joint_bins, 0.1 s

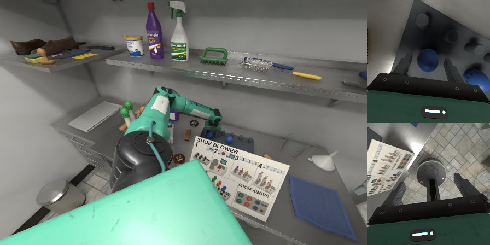R joints 111 25 -92 106 -70 92 -99, 500 -38 458, 0 0 -100, 0 -100 0, 110. L joints 65 67 -95 75 75 -56 73, 573 622 51, 11 17 -98, 84 -54 0, 72. Torso joints 856. Base. Head 65 40. Camera 92 80 756, 32 69 -65, 91 -42 0

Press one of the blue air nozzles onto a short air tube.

128 128 128 128 128 128 128 255 127 127 128 126 128 130 128 167 128 128 128 128 128 128
